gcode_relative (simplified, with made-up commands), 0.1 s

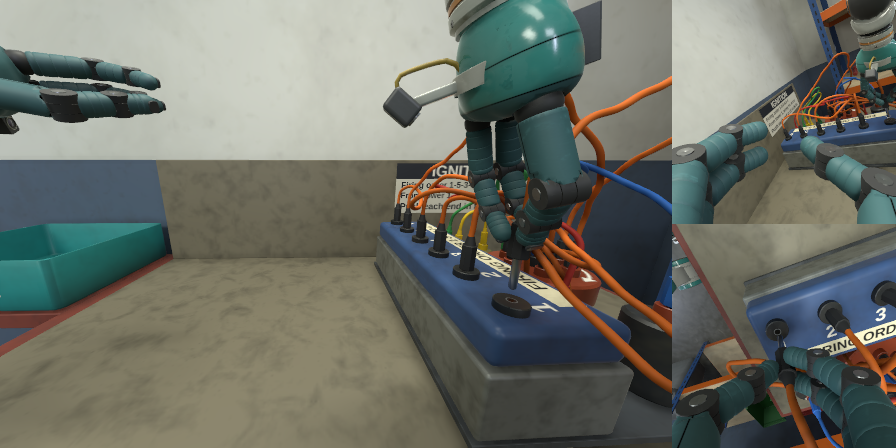R 367 -171 1028, 3 -31 -95, 95 -28 12, 4, tips 0 -12 145, 12 8 146, -12 10 146. L 470 175 1143, 40 -92 0, -82 -36 -45, 26, tips 0 22 146, 12 -21 146, -12 -21 146. Base. Head -4 13. Camera 201 -7 1071, 97 -7 -23, -7 -100 0

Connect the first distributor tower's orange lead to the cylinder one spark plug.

T1 G91 G1 X-0.3 Y-0.1 Z-4.4 A0.0 B0.0 C0.0 S0.0
T2 G91 G1 X0.0 Y0.0 Z0.0 A0.0 B0.0 C0.0 S26.6
